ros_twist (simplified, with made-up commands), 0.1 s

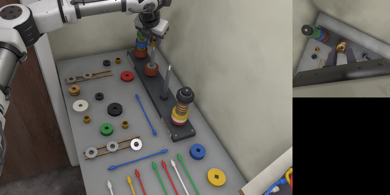R 926 54 1004, 42 5 -90, 13 -99 0, 24. Base. Camera 250 -369 1555, 57 36 -74, 61 -79 8

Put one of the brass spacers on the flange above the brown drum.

twist: {linear: {x: 0.002, y: -0.002, z: -0.056}, angular: {x: 0.00, y: 0.00, z: 0.00}}
gripper: {position: 0.014}
cmd_vel: {linear: {x: 0.000, y: 0.000}, angular: {z: 0.00}}
